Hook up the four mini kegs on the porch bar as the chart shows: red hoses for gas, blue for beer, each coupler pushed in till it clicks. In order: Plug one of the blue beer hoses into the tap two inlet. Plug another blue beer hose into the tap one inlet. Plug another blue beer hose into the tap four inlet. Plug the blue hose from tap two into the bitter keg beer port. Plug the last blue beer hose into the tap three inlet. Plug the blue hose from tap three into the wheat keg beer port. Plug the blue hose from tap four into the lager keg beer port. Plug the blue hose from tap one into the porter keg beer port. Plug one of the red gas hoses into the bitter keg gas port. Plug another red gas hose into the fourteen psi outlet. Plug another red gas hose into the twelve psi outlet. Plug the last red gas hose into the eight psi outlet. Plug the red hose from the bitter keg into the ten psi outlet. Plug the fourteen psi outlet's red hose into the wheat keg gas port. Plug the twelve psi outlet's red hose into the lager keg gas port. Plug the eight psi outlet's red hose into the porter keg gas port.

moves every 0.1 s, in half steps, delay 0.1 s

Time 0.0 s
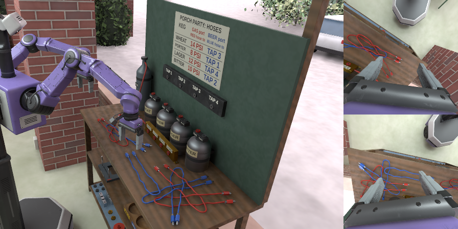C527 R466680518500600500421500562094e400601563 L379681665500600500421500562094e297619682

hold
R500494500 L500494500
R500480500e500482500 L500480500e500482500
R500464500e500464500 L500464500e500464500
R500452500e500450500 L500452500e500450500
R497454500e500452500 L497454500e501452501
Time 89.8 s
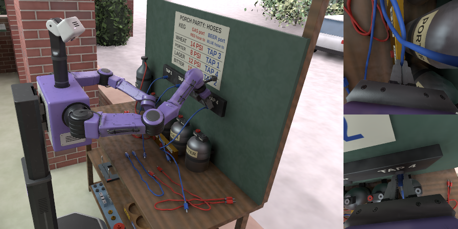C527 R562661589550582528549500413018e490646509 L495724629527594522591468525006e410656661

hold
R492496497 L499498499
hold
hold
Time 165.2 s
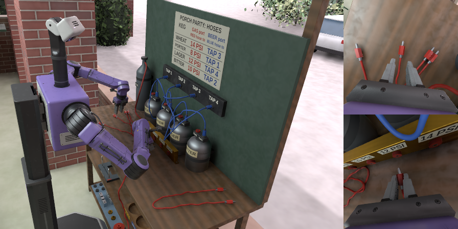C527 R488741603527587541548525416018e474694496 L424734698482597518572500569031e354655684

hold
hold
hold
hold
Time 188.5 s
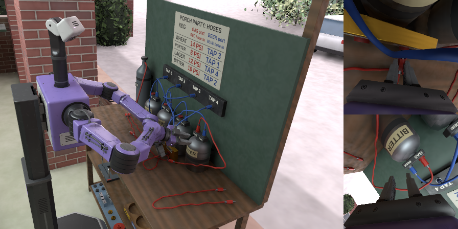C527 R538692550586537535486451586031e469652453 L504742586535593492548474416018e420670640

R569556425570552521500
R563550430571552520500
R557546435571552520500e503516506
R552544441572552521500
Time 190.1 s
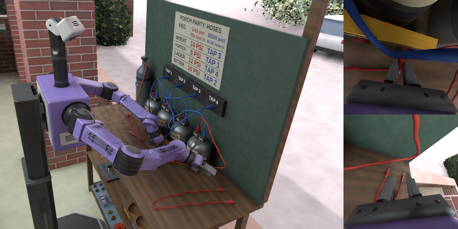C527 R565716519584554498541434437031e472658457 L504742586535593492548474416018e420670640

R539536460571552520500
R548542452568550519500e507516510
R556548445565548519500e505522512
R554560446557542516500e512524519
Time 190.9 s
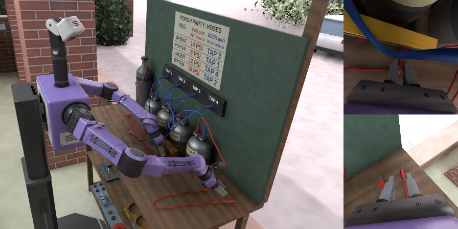C527 R579731506571570502506497400031e474663461 L504742586535593492548474416018e420670640

hold
R500500500
hold
R504504502500498500500
R523518501500496500500 L504500502
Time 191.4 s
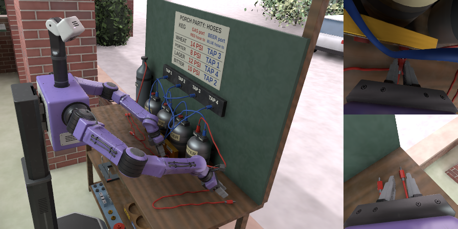C527 R580733505571571502504500400031e475663461 L504742586535593492548474416018e420670640

R543534500500492500500 L507500505
R550548499500490500500 L515500508
R544552498 L522500513
R528552499 L526500514
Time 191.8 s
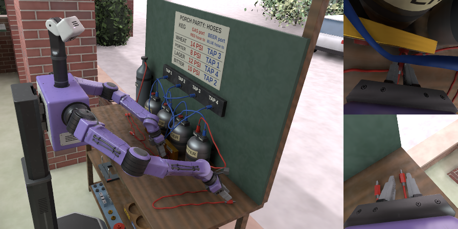C527 R585738505570571505508500400031e477665466 L506742587535593492548474416018e420670640

R514546498 L526500514499500501500
R504536499500498500500 L529500517497500503500
L527500516497500505500
L523502514500500500500
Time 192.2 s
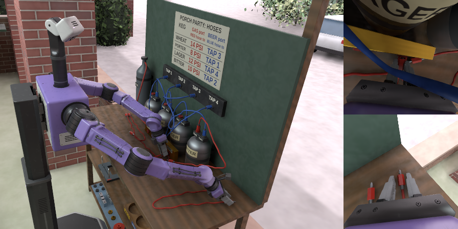C527 R588744504570571507509500400031e479669471 L508741588533594490549474416018e421670637

L523504514505498490500
L523506514508496482500
L521506511510494481500
L507504505505496490500
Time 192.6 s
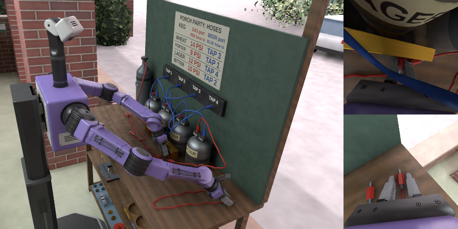C527 R587745504570571507509500400031e479670472 L509742589535593492549474416018e422670637

R503502500500500500469 L496500498500500500500
R503502500 L495500497497502505500
hold
L495500497497500503500
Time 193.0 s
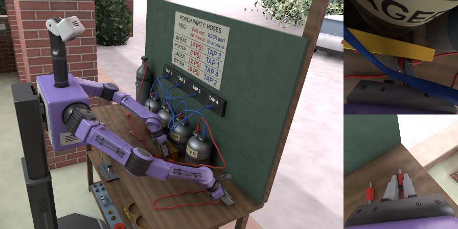C527 R588745504570571507509500400018e479670472 L509742589536593492548474416018e421670638

hold
hold
hold
R479472503 L501500501
R456444507 L507500505500500500513
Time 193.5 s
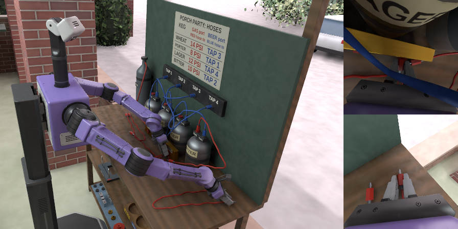C527 R588745504570571507509500400018e479670472 L509742589536593491548474417018e421670638

R424428520 L505500503
R399430534 L500496503
R377442548 L482466500
R365450556 L464434502
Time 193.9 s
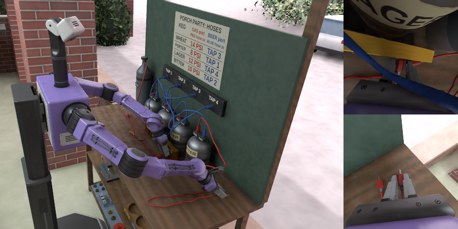C527 R577736507570571507509500400018e475664462 L509741589535593491548474417031e421670637

R367460555501496501500 L449404506
R375468555504494502500 L437390508
R380480570507490505500 L424380508
R381488592510486505500 L416382514500498503500
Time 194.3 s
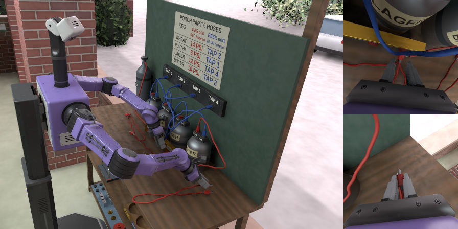C527 R559730515570571508511501401018e468658453 L503730589536593491548474417031e419663646

R383494612510484505500 L423414540504486502500
R383498624510482505500e509518513 L434456573507472502500e455468564
R385500630511482506500 L441492609510458499500
R386504634511482506500 L443514634511450501500
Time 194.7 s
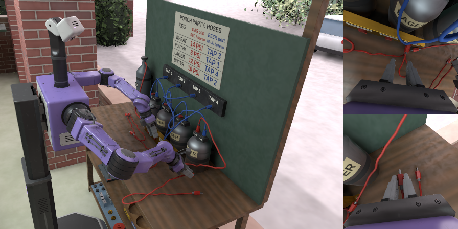C527 R539728532567572518519506402018e467658452 L490715596537593496555475420031e413654657

R389502634512484505500 L439522651513446499500
R388502635511484503500 L434526661514442498500
R388500635512482505500e538544563 L431526666514440498500
R389498634512482505500e537548571 L430526667514440498500
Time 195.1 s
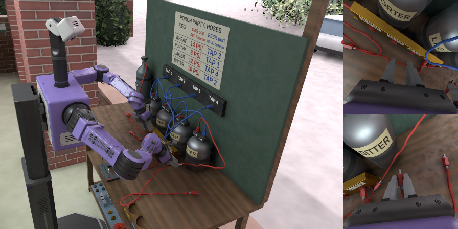C527 R521729553564572528528513405018e472663458 L481718619536592513575479438031e403653667

R389502631512480505500e535548576 L430528665514440498500
R387506628512480505500e532552584 L428528663517438498500
R384516625511480503500e529556592 L428528663517438498500
R384522625510482505500e524560602 L428528663517436498500
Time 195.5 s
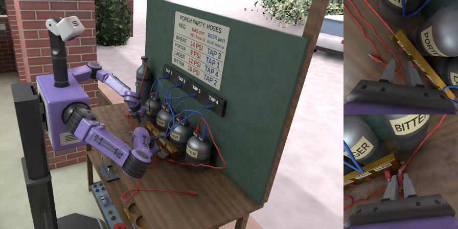C527 R504729574558571539537519409018e477670469 L471722644531590530591481463031e390652676

R394532624508484503500 L427526664516436497500
R409538624508484503500 L427524664517434495500
R450544612507488502500 L426522663517436495500
R486546596507490502500 L423518660517436498500
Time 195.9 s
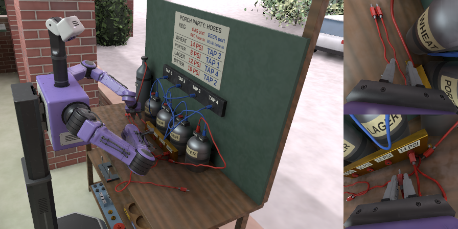C527 R488735593553570547545524414018e481680485 L460726669519587546598481494031e380652680

R508536563504494502500 L423514657517440498500
R511522533 L425514650514442498500
L436520632514448498500
L448528610511456498500e486518502
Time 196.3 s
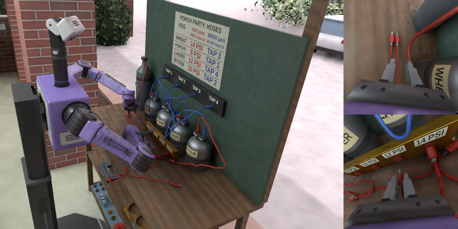C527 R488740603551570550547526416018e481685496 L448729693504582557595479524031e372653683

L466526573507470499500e497518500
Le497514500
L493506517503492500500
hold
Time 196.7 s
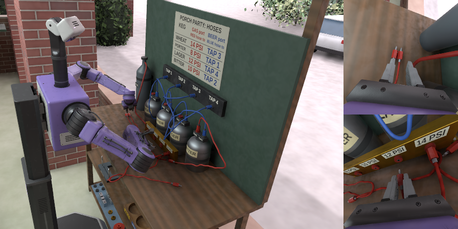C527 R488740603551570550547526416018e481685496 L443732704495580560590478538031e369655683

hold
hold
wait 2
R512498508500502500500 L497516524500500500496
R526498514500504500500 L495532545500500500495
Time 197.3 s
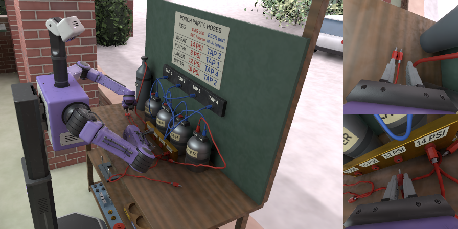C527 R489740603551570550547526416018e481685496 L443732705494580560589477539031e370655683

R536498519 L495546558
R537500521 L498552552
R534500520 L502552536
R533498519 L506546519
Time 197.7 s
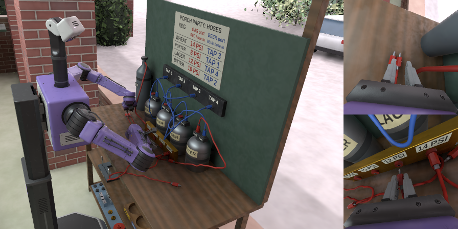C527 R493740606552570550546526415018e481684498 L442738712494580560589478539026e370658682

R532498517500500500500 L505532506
R533500519499500501500
R537500521496500504500 L497530503
R537500521495498507500
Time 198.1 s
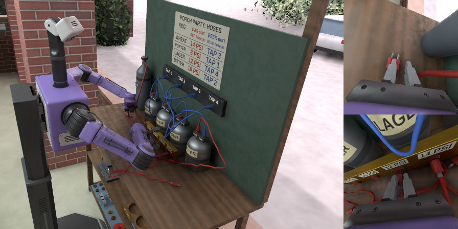C527 R497740608551570550546526415018e482684500 L443741714494579561589477538025e372660682

R532502517500500500500 L496530501496500501500
R532502517505504490500
R530504519509506484500
R527504516510506481500 L501530504
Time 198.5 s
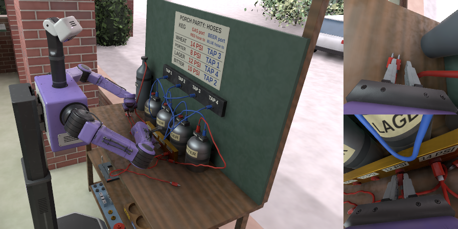C527 R498740608548573549546526415018e482683501 L443741714494579561589477538025e372660682

R514502509505502490500e493512495
R497500500500500500500 L503530506497500500474
R493500498498500504500 L501530504
hold
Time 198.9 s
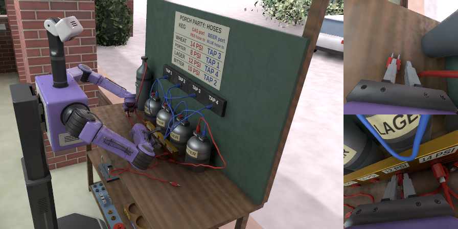C527 R499740609553569550546526415018e481685501 L443741714494579561590478538019e373660682

hold
L500520506
hold
R495500497 L501520504
R494500500 L500520506
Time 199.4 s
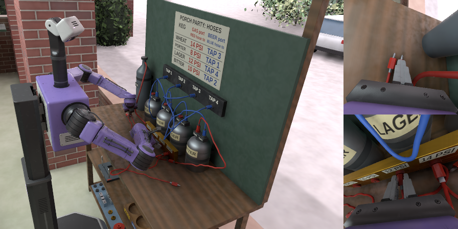C527 R499740609552569550546527415018e481685500 L443742714494579561589477539000e372660682

hold
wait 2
R501500501 L498502504
R507500505499500501513 L501486504499502499531
L511472498
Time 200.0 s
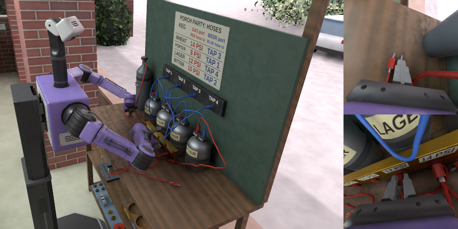C527 R498740609552569550546527415018e481685500 L443742714494579561589477539000e372660682

R500496497 L520462493499504499500
R475470474499498499500 L523466490
R452440449497496497500
R441410424497490494500
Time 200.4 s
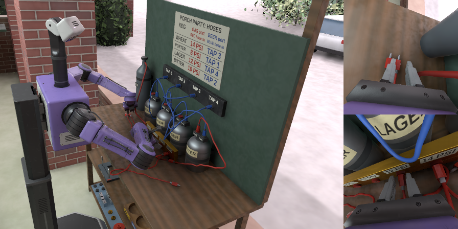C527 R498739609552570550546526415031e482684499 L444738714495580560590478537031e371658682

R443394412493480490500
R472394402490464482500
R506410401484450474500
R543446410482438468500
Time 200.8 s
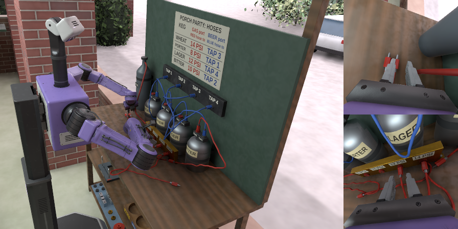C527 R490724597550569552555521419031e483675487 L444738714494580559590479538029e372658682

R567480422481432464500
R575500425479428462500
R571508420481426461500
R565506410481424461500
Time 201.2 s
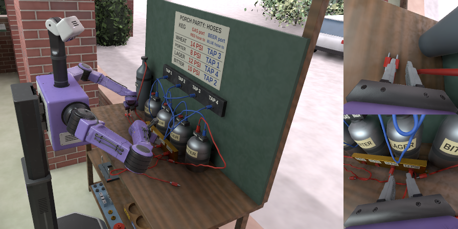C527 R497718584543566561581501442031e479664468 L444738714494580559590479538029e372658682

R559504404482424462500
R556498407485430462500
R553494415488436465500
R555492424489442467500
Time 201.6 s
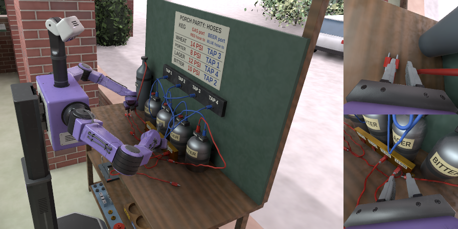C527 R505719572531566568595481475031e470656455 L444738714494580559590479538029e372658682

R563492430488444468500
R569494433488444468500
R584498435486438467500
R606502432485432465500
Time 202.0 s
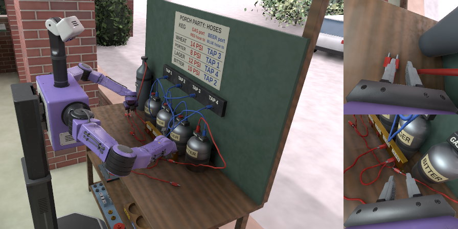C527 R515718559520567572592461511031e466653450 L444738714494580559590479538029e372658682

R626510433485428465500
R640518437485428465500
R638528447488432468500
R627538459489442472500
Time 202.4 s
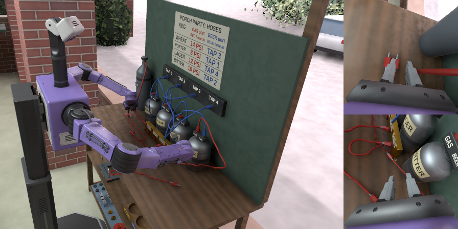C527 R530719549508570571576450541031e471654456 L444738714494580559590479538029e372658682

R594536473491456478500
R556526485
hold
hold
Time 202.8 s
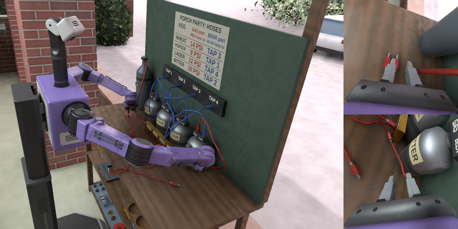C527 R549724543496574567552444565031e481657469 L444738714494580560590479538029e372658682

hold
hold
R503504497
hold
R506504500500500500497 L510492493502502496494
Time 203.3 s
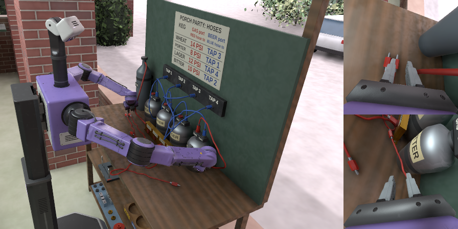C527 R550724543497575567550443566031e481657470 L444738714494580560590479538029e372658682

R517508517 L500496494503502495500
R531516531 L488502495503502492497
R532528539 L483508499
R526534535 L484516506
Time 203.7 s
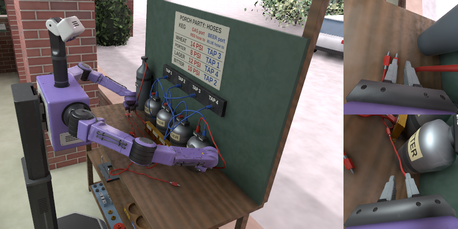C527 R553726544496574567550444566028e483658473 L445737713496579561590476537022e371658682

R516526526 L490524507
L494532505
R505506506 L497530500
L495526497500500500503
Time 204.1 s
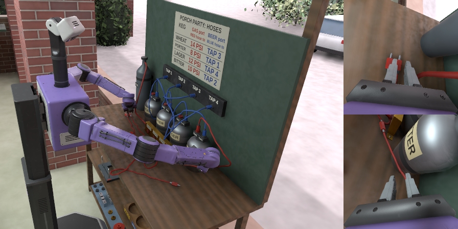C527 R556730549496575567550444566028e485661481 L443741714498579561590474537022e369659683

R501500499 L482518492498500507500
L465518485493500517505
L447520477487500530500
R500500500500500500472 L438522475484498536475
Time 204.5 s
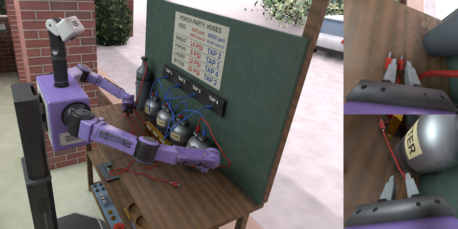C527 R556730549497574567550443566028e485661481 L442742713497579561590476536025e370659682

L447522480485498532500
L458526486
hold
hold
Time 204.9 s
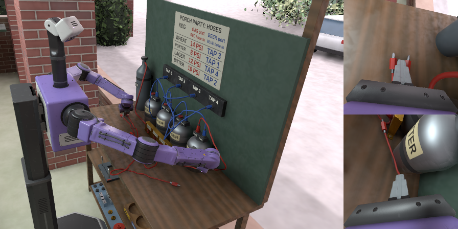C527 R556730548497574567550443566000e485661481 L434743709484581556592492538000e370658682

R495500488500502500500
R482498462
R473498443501504499500
R470500436500506500500
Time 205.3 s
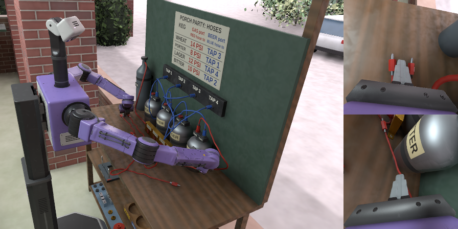C527 R555730547497574567550443565000e485661479 L433745710482582555592495538000e370659682

R468504434500506500500
R468510432500506500500
R468516432
R468520432500504500500
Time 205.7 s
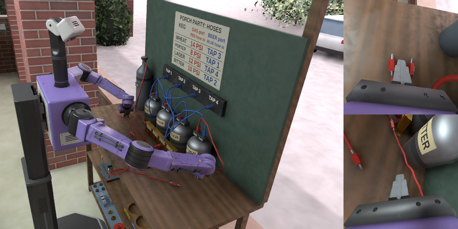C527 R550731536500574567552443564000e480659468 L433745710482582555592495538000e370659682

R468522434500504500500
R468524434500504500500
R475520445
hold
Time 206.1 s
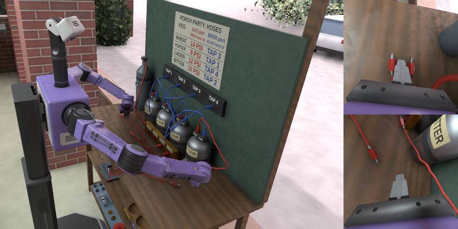C527 R545734526502574567553443562000e475659460 L433745710482582555592495538000e370659682

R492506483
hold
hold
hold
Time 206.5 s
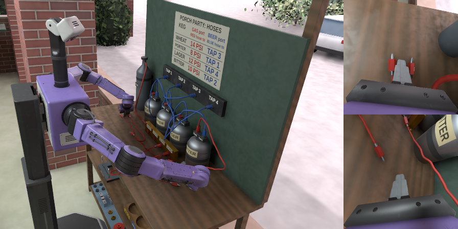C527 R544736523502574567554443562000e473658458 L433745710482582555592495538000e370659682

hold
hold
hold
hold
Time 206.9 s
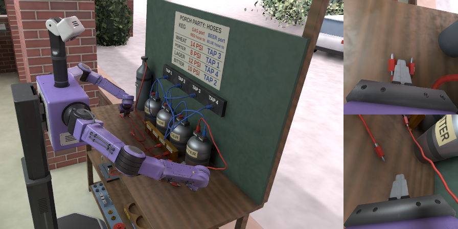C527 R544736523502574567554443562000e473658458 L433745710482582555592495538000e370659682

R506476516500500500521 L502480496
R514452531500500500540 L505460493501500499520
R523432544500500500530 L519450488502500496500
R527428548500498500505 L532456488502498493530
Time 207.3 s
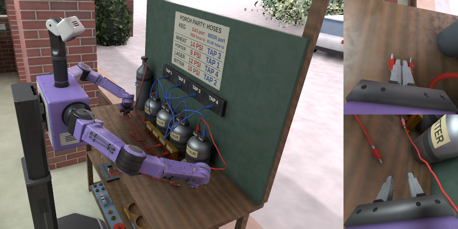C527 R545732525501574567554443562042e473658458 L434742709482582555592494538019e370658682

R534436556499492499500 L540468485502498493500
R542448562497486497500 L542476484503496492500
R547460568497480497500e545506575 L529486487
R549468566496478496500
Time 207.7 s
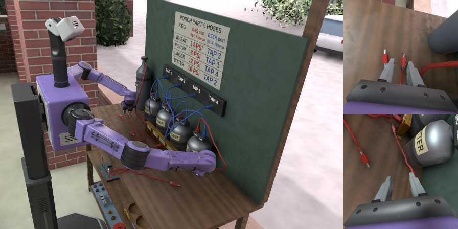C527 R551722534499575566550443565045e477656463 L440737707485582556592490539036e372655682

R534478550 L506498497
R520488531
R508494512499496499500
hold
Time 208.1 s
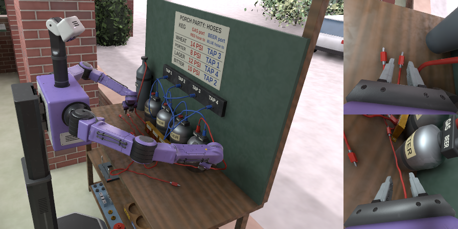C527 R556719541495576565544443570045e483657474 L441736706485582556591489540036e373655682

hold
hold
R501510504495510488500 L495518518497498500500
R501516507490518477500 L491536532
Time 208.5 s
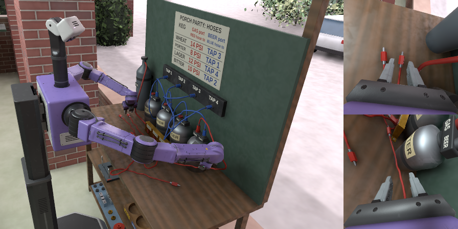C527 R556719541495576565543443570045e484657475 L441736706485582556591489540036e373655682

R498522510485524468500 L492550534496496498500
R498520513484528464500 L496552522
R498520513484528461500 L499538511
R499520514487526461497
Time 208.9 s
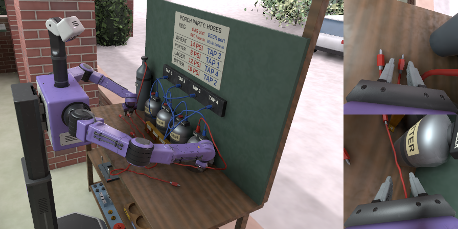C527 R556722543512580559543443570045e480656468 L440742710485583554590490541036e374658682

R505524517489520470500 L500508500
R513530521494514478496
R520538522
R523542523
